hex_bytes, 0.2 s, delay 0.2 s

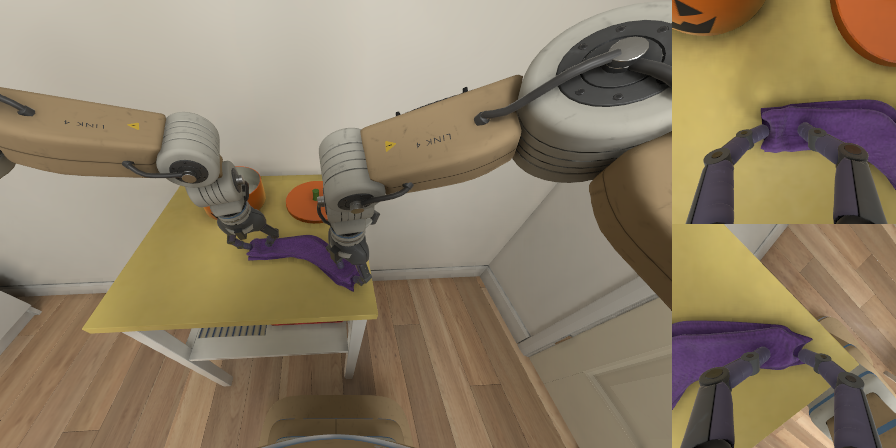R 28 451 286, 5 99 11, 70 4 -71, 32, tips 0 -24 146, 0 24 146. L -194 451 364, 0 97 26, 99 -4 15, 33, tips 0 24 146, 0 -25 147. Base. Head 0 46. Camera 480, 0 72 69, 100 0 0

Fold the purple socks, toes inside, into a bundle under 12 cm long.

78683E749800800800B0B80080080080080080077A7C0745800800800B00800800800800800800800800800800800
